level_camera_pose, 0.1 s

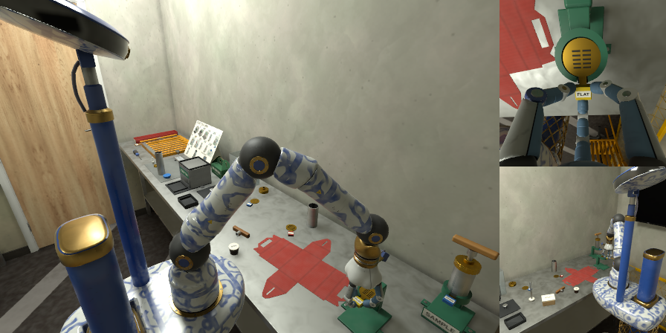R 293 659 542, 2 100 3, 5 3 -100, 23, tips 0 -20 146, 19 11 146, -15 9 146. Base. Camera 789, -1 40 92, 100 2 0
R573665385502600503505503400023t500500500i500500500m500500500 B500500500

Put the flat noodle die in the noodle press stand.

R573667386502600503505503400008t501515493i482485488m507496497
